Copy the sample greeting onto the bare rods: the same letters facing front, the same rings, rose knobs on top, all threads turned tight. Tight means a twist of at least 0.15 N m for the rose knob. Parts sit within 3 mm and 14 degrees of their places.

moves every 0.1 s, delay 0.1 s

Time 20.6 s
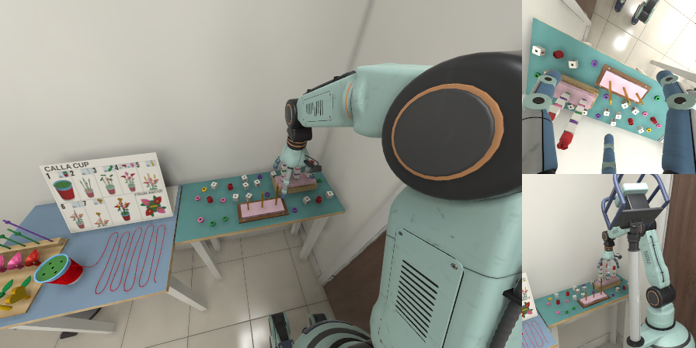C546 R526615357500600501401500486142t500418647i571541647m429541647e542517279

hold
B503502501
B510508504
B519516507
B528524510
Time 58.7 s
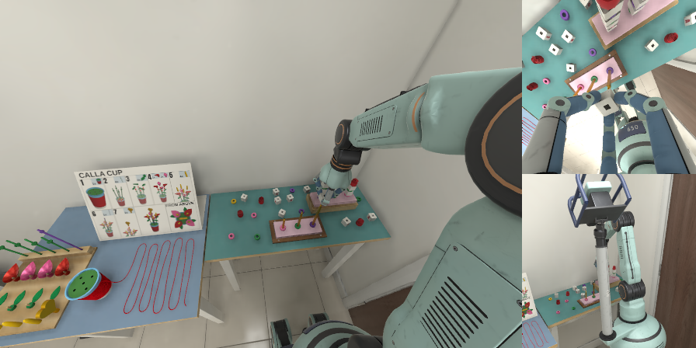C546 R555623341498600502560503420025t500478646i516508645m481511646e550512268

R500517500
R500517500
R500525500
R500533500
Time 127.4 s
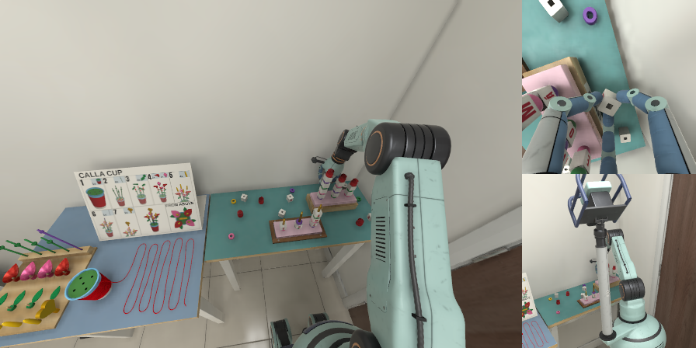C546 R576654392487599509566502575026t500481645i519510646m481510646e565551315

R499437495
R497438494500498500500
R492439488500494499500
R486443481499491499500
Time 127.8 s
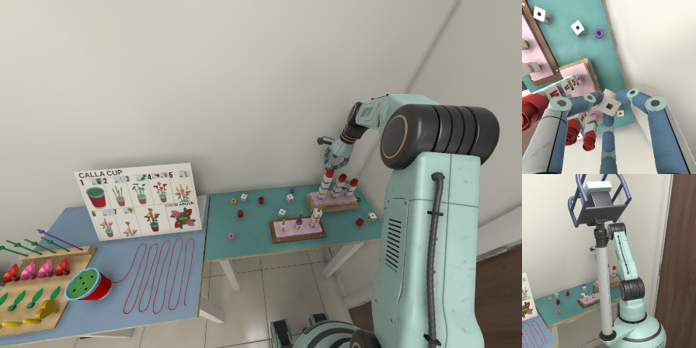C546 R575627389487599510564501577026t500481645i519510646m481510646e563538306

R479453472499487500500
R474464464499482500500
R470480458499479499500
R467492455499478499500m507499498
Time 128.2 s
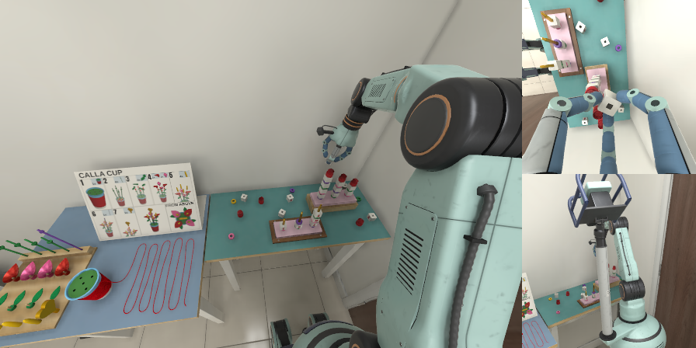C546 R567610378487599507549501587026t500481645i519510646m481510646e558525292

R466503454499478500500
R467512455499478500500
R468520456499478501500m507498497
R470525458499479501500
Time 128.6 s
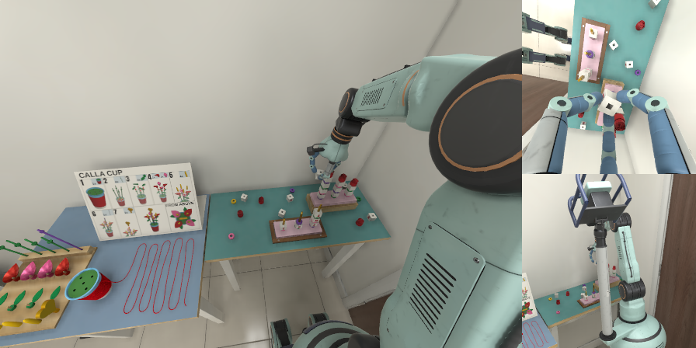C546 R551611356487599502514500599026t500481645i519510646m481511647e552516277

R474530463499482501500
R478532469499485501500
R485529479499490501500
R492521490499495500500
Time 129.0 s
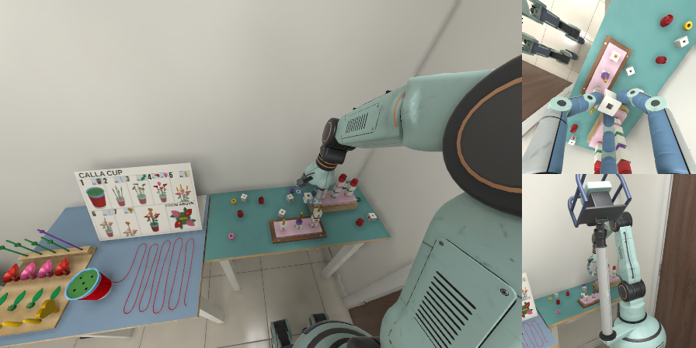C546 R540624340486599497488501599026t500481645i519510646m481510646e549513271

R497512497
hold
R500500500t500501500
hold
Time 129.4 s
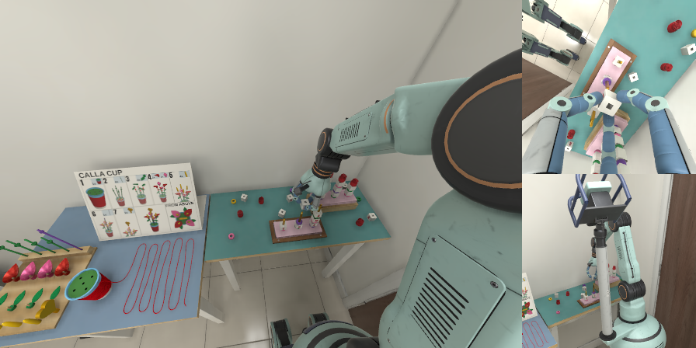C546 R539628339486599496486502599026t500481645i519510646m481510646e548514273

hold
hold
hold
R500508500501501500500
R500517500501502500500
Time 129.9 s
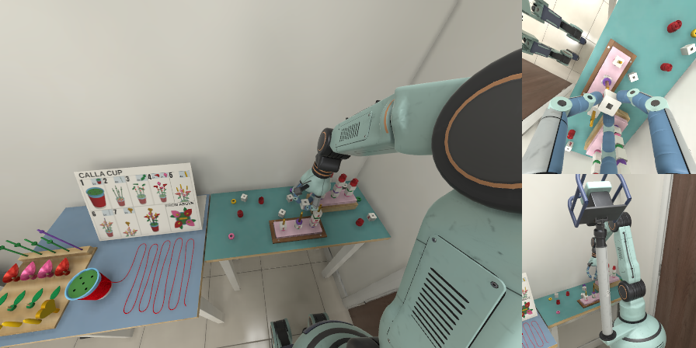C546 R539628339486599496486502599026t500481646i519510646m481510646e548514273

R500520500
R500519500
R500515500
R500513500
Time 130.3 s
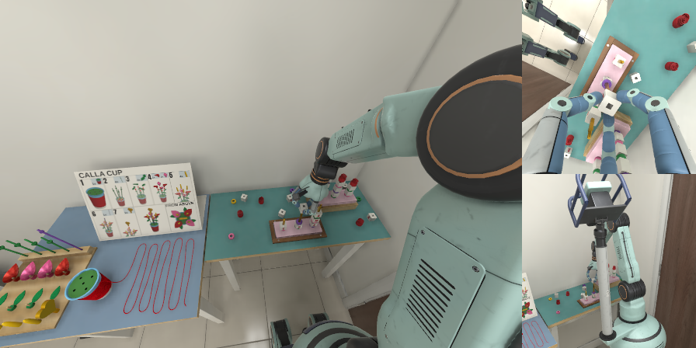C546 R539636339486599497488501599026t500481646i519510646m481510646e548516277

R500516499
R500522500
R500529500
R500532500
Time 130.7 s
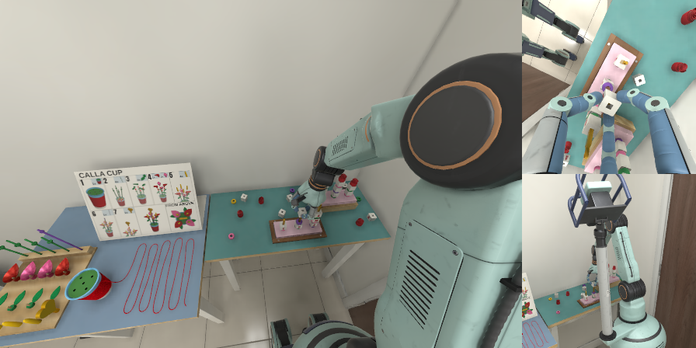C546 R539644339486599497488501599026t500481646i519510646m481510646e548518282

R500527500
R500518500i495499498m505498498
R499508500t500501500i498500500m502499500
R500503500t500499500i501501500m499501500
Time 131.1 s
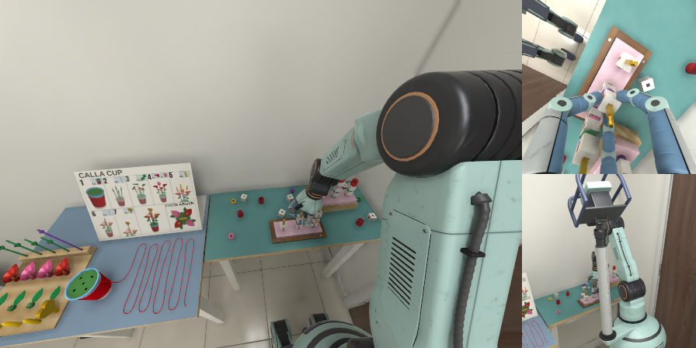C546 R539655339486599497488501599026t500481646i519510646m481510646e548523290

R500500500t500497500i503502500m497502500
Rt500494500i504503500m496503500
Rt500493500i505503500m496503500
Ri503502500
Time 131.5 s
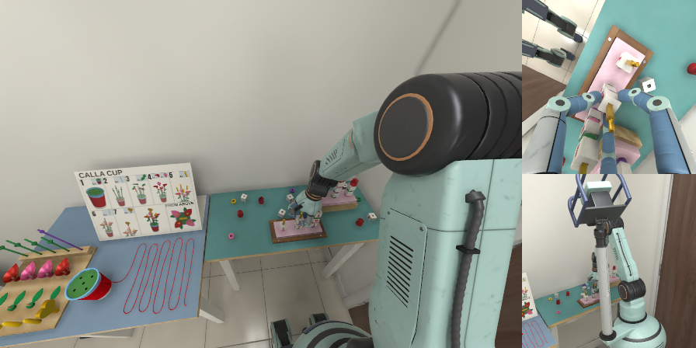C546 R539656339486599497488501599031t500479646i521511646m479511646e547523290

Rt500497501
hold
hold
R500491500
R500480500
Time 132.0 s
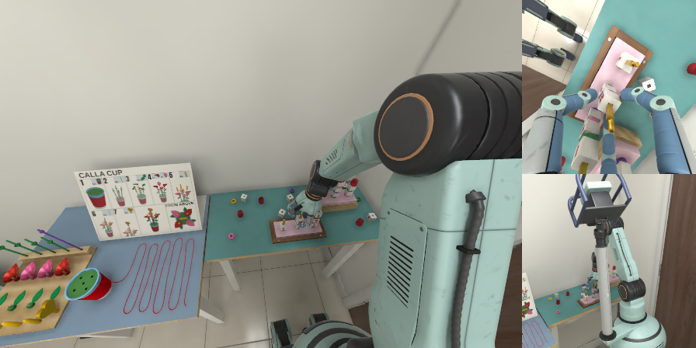C546 R539655339486599497488501599041t500472647i525514646m475514647e547523290

R500464500
R501452500500501499500
R507450503499507499500
R515452507498514499500
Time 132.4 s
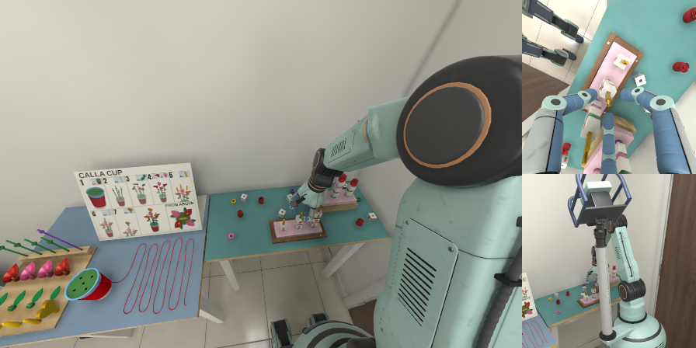C546 R539641339487599498488501599041t500472647i525514646m475514647e548517280

R524459512497522498500
R531464516497528497500
R534472517497532496500
R537477518497535496500
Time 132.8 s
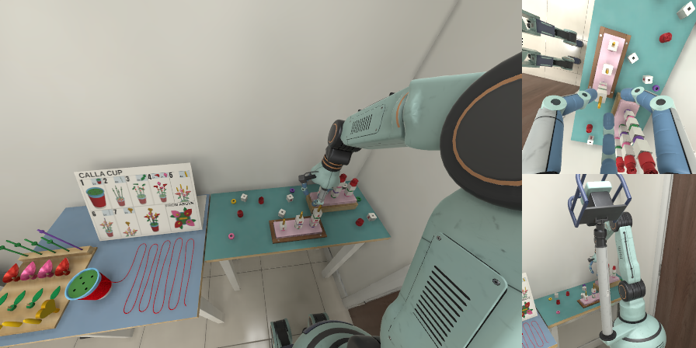C546 R546624343488599498513503599041t500472647i525514646m475514647e550513273

R539482519497535496500
R539486519497535496500
R540490520498537496500
R540493520499537496500
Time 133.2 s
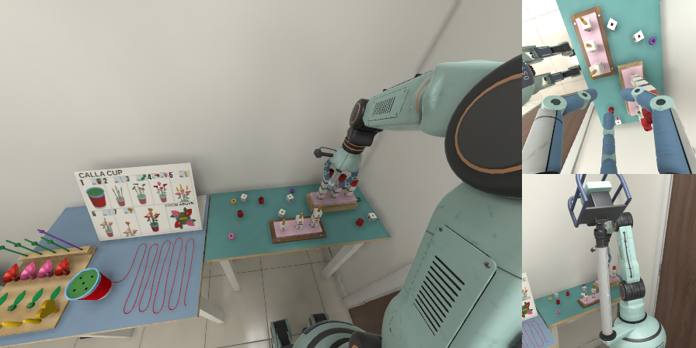C546 R565614352493600499566506575041t500472647i525514646m475514647e554515276

R540496519499537496500
R539500519499537496500
R539505519500537496500
R539509519501537496500
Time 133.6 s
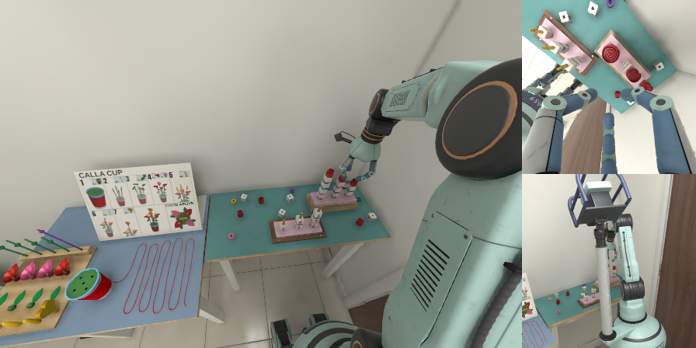C546 R582612360497600499596503528041t500472647i525514646m475514647e559519284

R538514518501535496500
R538519518501535496500
R536526518502534497500
R534532517502532497500
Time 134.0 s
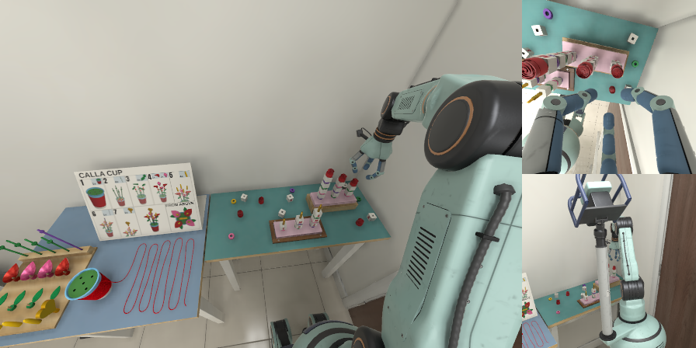C546 R600617368502600500596498474041t500472647i525514646m475514647e567527293

R531539515502529497500
R527545513502525497500
R521552511502520498500
R516556508502516498500
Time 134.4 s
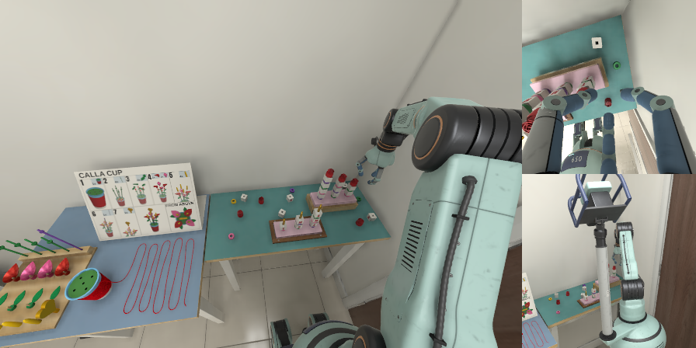C546 R614634375505600501576496435041t500472647i525514646m475514647e575539303

R511556506502511498500
R507552504501506499500
R503541501501503500500
R501527500
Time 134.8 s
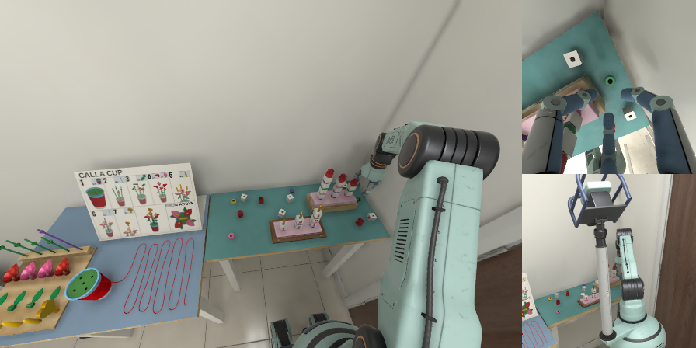C546 R619657378507600501563496422041t500472647i525514646m475514647e580552311

R500514500
hold
hold
hold
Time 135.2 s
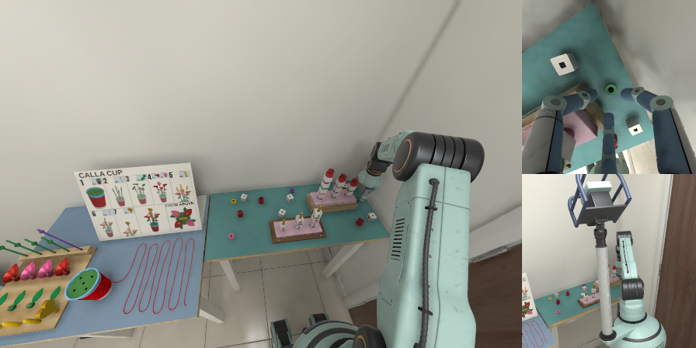C546 R620665378507600502562497422041t500472647i525514646m475514647e581555313

hold
R501506500
R502512500500500499500
R502516500
R501517501
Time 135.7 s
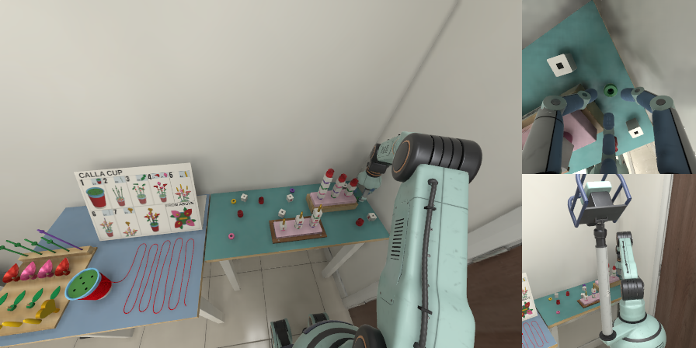C546 R620667378508600502562497422041t500472647i525514646m475514647e582557314

R500516501
R500514500
hold
R500502500
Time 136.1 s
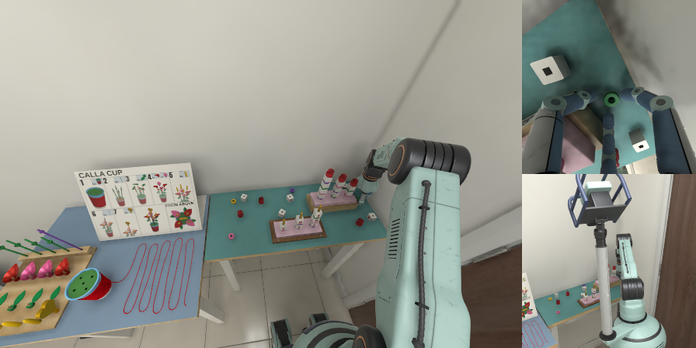C546 R620674378508600501562496422041t500472647i525514646m475514647e583561316

Rt500507500i495498500m505497500
Rt500513500i490495500m511494500
Rt500513500i490495500
Rt500506500i490494500m510495500
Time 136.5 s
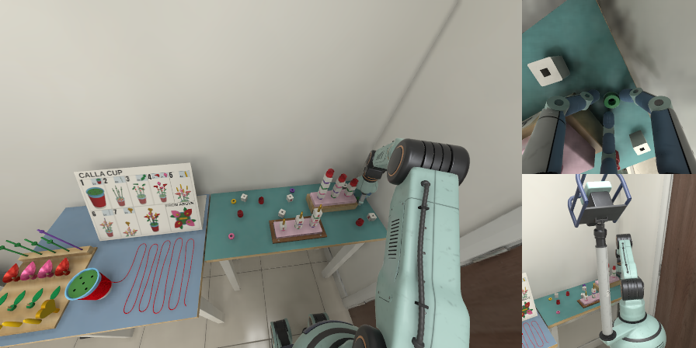C546 R620675378508600502562496422031t500478647i521512646m479512647e583561316

Rt500502499i499499499m502499499
Rt500505497i495497496m506497496
Rt500507497i494497496m507497496
hold
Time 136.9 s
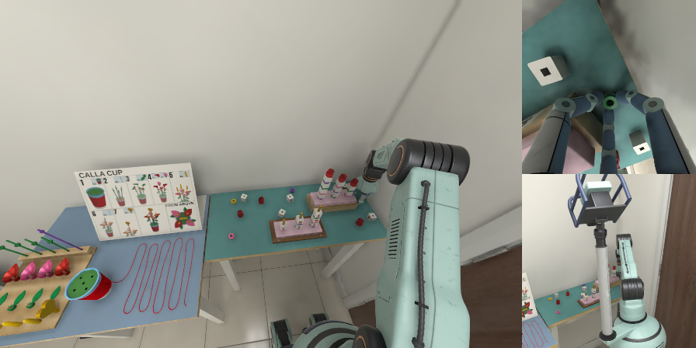C546 R620674378508600502562496422022t500483647i518510647m483509647e583561316

Rt500505498
hold
Ri494496497m506496497
R500499500
R500492499
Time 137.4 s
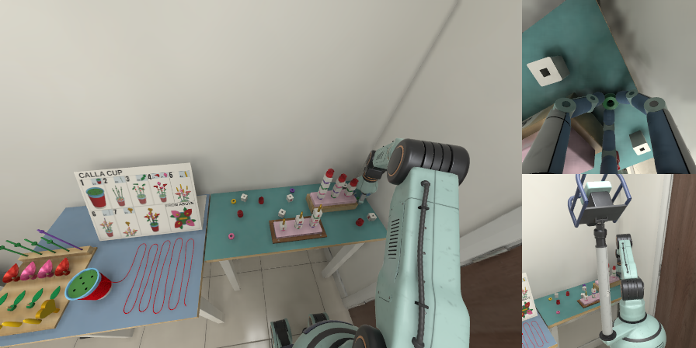C546 R620675378508600502562496422021t500484647i517510646m483510647e583561316

R500483499
R498469497
R496457495
R495447492
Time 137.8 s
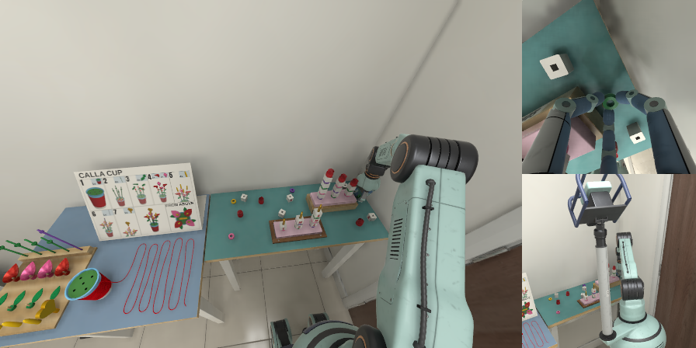C546 R620669378508600502562496422021t500483647i517510646m483509647e581556313

R494442489
R489443483499498500500
R482448476499497501500
R473454470499496501500
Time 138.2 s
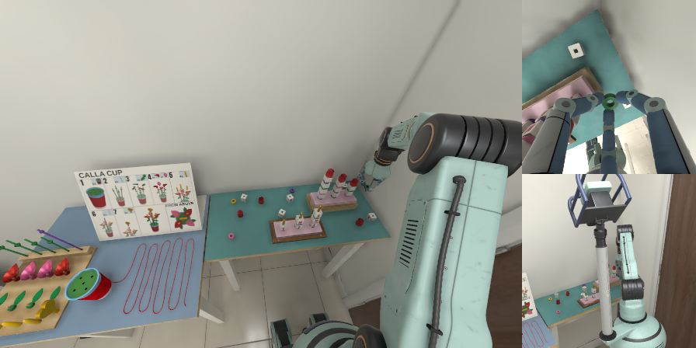C546 R617646374508600502562497422021t500483647i517510646m483509647e576540304

R465462467499494500500
R458472466499493500500
R453480465499493501500
R450488467499492501500
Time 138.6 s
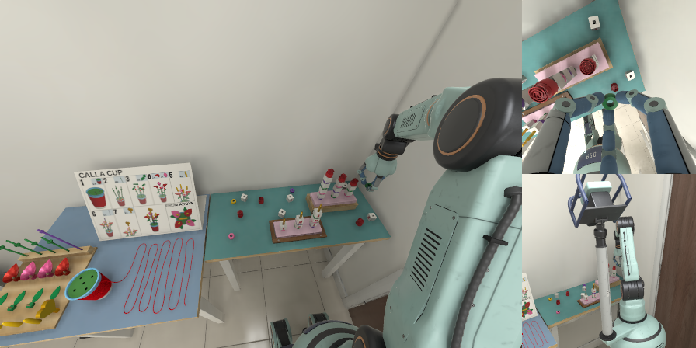C546 R602626359508600503569496428021t500483647i517510646m483509647e565523288

R447494469499492501500
R445499472500492501500
R443504474500491501500
R442508477499491501500
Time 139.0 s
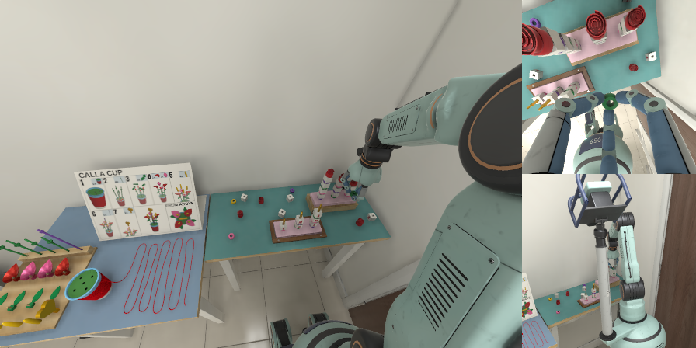C546 R580623345507600504577497437021t500483647i517510646m483509647e555514273

R441511480499491501500
R441515484499491501500
R442518487500491501500
R442522491500492501500
